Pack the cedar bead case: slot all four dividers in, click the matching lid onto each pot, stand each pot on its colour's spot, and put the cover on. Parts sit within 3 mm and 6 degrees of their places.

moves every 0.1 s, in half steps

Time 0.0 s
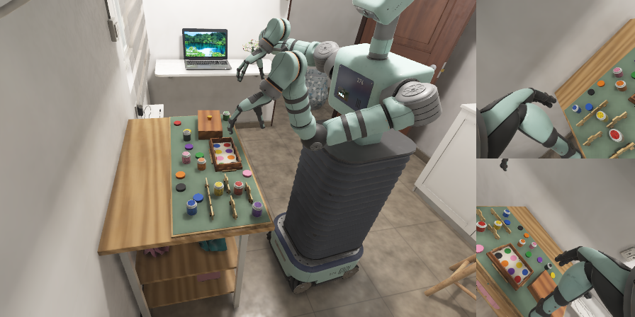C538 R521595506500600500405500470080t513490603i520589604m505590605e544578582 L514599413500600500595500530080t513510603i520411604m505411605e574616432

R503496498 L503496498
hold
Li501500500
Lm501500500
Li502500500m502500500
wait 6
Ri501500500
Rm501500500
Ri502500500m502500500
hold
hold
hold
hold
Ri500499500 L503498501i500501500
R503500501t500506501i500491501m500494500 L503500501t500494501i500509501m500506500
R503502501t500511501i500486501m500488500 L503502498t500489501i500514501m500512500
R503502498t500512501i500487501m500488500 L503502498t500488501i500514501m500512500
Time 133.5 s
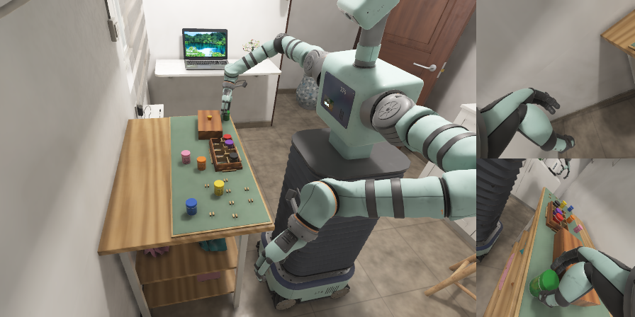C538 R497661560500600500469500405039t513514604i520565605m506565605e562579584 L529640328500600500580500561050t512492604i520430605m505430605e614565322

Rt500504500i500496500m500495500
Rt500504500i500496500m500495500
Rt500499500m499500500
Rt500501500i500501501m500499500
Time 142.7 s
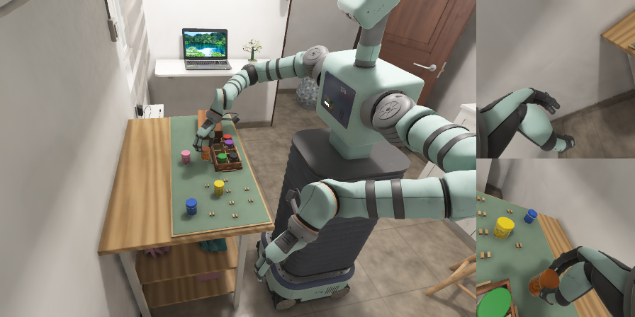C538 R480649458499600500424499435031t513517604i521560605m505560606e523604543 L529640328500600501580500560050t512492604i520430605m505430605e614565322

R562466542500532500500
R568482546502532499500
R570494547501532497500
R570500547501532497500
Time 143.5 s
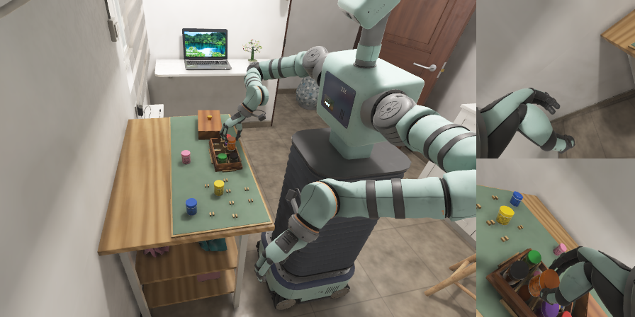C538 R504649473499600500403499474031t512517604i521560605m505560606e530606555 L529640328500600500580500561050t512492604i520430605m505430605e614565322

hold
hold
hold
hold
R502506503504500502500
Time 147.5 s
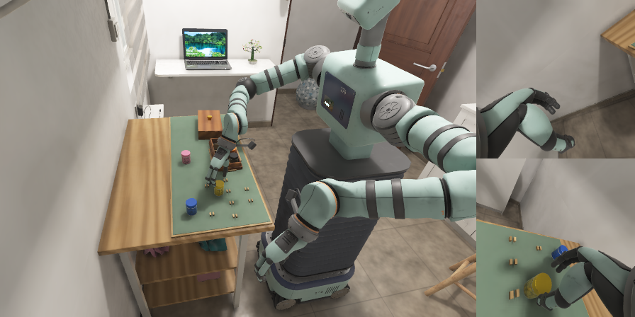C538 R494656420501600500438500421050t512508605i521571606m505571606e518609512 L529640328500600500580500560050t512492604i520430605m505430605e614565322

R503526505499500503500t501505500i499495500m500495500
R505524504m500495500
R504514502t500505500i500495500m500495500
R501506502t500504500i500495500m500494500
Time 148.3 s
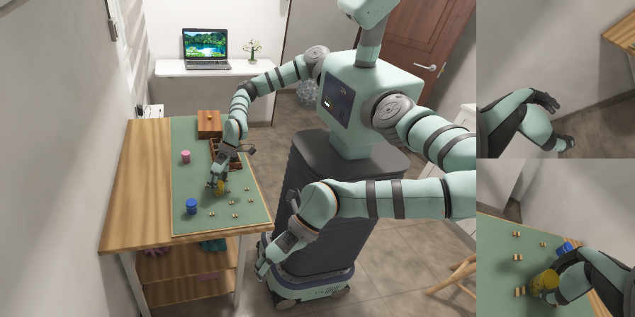C538 R494662420499600500438499421033t513515605i520560606m505560606e519612512 L529640328500600500580500561050t512492604i520430605m505430605e614565322

Rt500508499i500498499m500497499
Rt501512498i500497499m500496498
R502484506500496500500t501509499m500497499
R502458511500490500500m500496499
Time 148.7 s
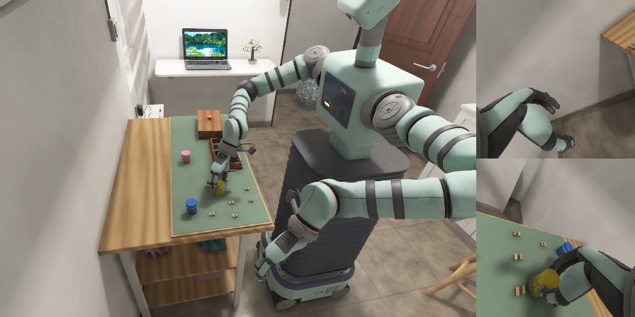C538 R494661420499600500439500421031t513516604i520560605m505560605e519612513 L529640328500600500580500560050t512492604i520430605m505430605e614565322

R501438526500482500500t500508499i499496499m500495499
R497432556500476500500t500509498i499495499
R496440583500470500500t500511498m500494498
R494456598499468498500t501512498i499494499
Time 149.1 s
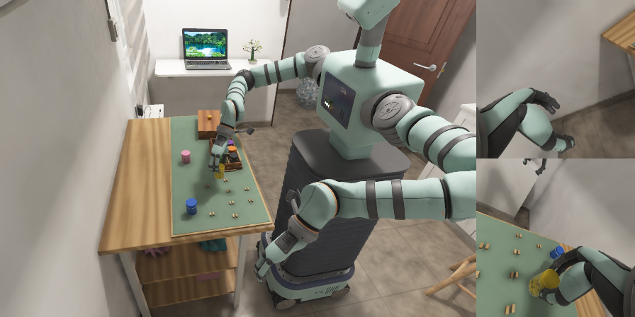C538 R494648431499600500454499411031t513516604i520560605m505560605e516603525 L529640327500600501580500560050t512492604i520430605m505430605e614565322

R493474607501468497500
R492486609502468499500
R494494608502470499500
R495496610502470499500
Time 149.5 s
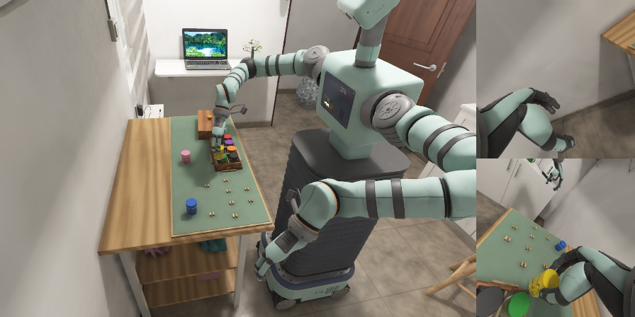C538 R492645454499600500476499403031t513516604i520560605m505560605e521597546 L529640328500600501580500560050t512492604i520430605m505430605e614565322

R493498611502468499500
R493498611499468498500
R494506598499470498500
R495526574502474499500
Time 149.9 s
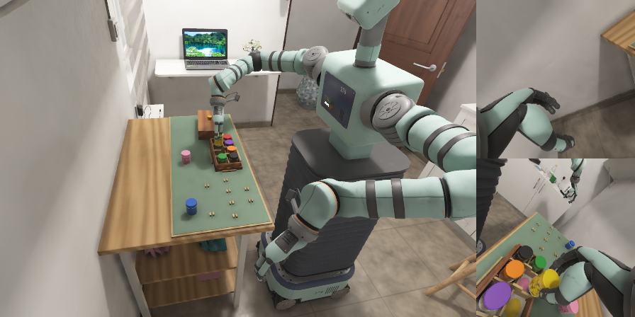C538 R491645477499600499499499400031t513516604i520560605m505560605e530594560 L529640328500600500580500560050t512492604i520430605m505430605e614565322

R497530546502482499500
R499516520
R502502506
hold
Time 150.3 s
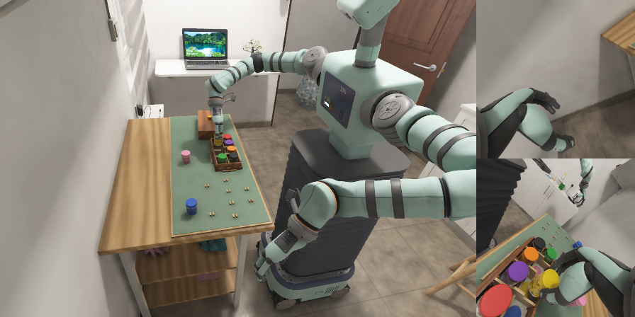C538 R490650483500600499507499400031t513516604i520559605m505560605e532596562 L529640328500600500580500561050t512492604i520430605m505430605e614565322

hold
hold
R502504499
R501514497
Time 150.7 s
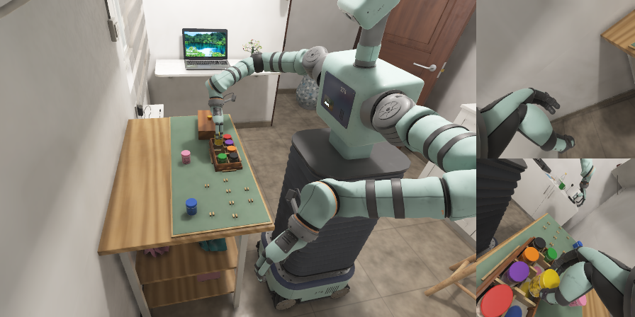C538 R490650483500600500507500400031t513516604i520559605m505560605e532596562 L529640328500600500580500560050t512492604i520430605m505430605e614565322

R502524499
R503530501
R501532502
R501528502
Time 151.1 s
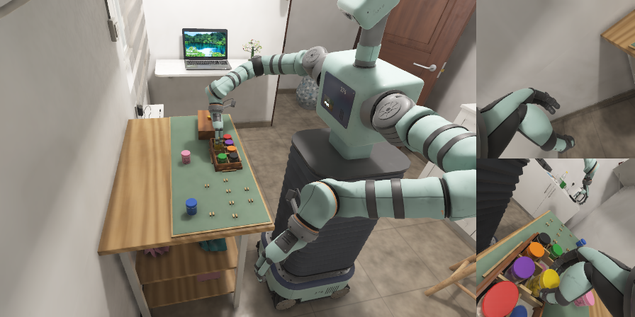C538 R490657483500600500507500400031t513516604i520559605m505560605e532600560 L529640328500600500580500561050t512492604i520430605m505430605e614565322

R502520503
R503512501
hold
R503500501
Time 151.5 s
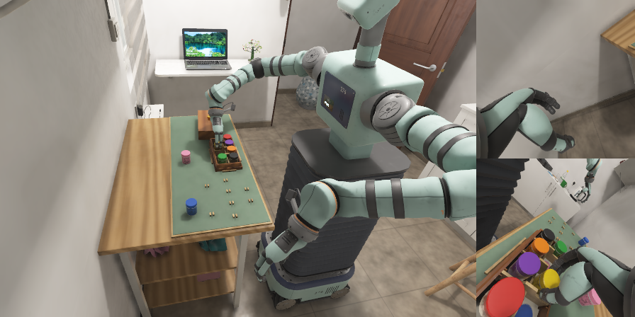C538 R490661483500600500507500400031t513516604i520559605m505560605e533602560 L529640328500600500580500561050t512492604i520430605m505430605e614565322

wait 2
R501498502t500509498i500496499m500496499
R501496502t500503500i500499500m500499500
Rt500499500i500501500m500501500
Rt500499500i500501500m500501500
R503492501t500498500i500502500m500502500
R503486501t500498500i500502500m500502500
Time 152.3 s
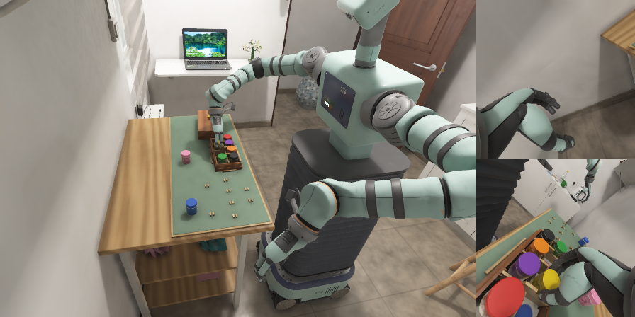C538 R491660483500600500507500400035t513514605i520561605m505562605e533602560 L529640328500600500580500561050t512492604i520430605m505430605e614565322

R501478502t500495500i500507500m500506500
R496474498t500494500i500509500m500508500
R472476483500510500500i500507500
R444482468500520500500t500498500
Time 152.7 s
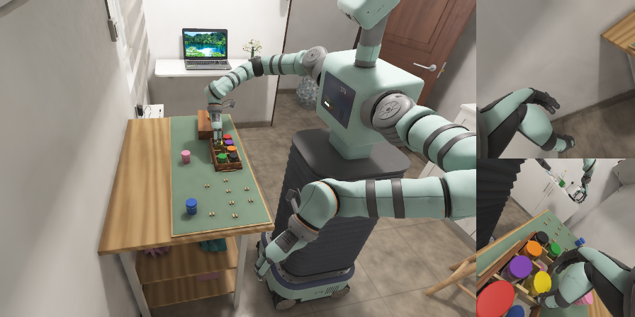C538 R488656481500600500504500400048t513509605i520570605m505569605e531600559 L529640328500600500580500561050t512492604i520430605m505430605e614565322

R428490457500526500500
R420494450500528500500
R417496450499530503500
R419498451499530503500
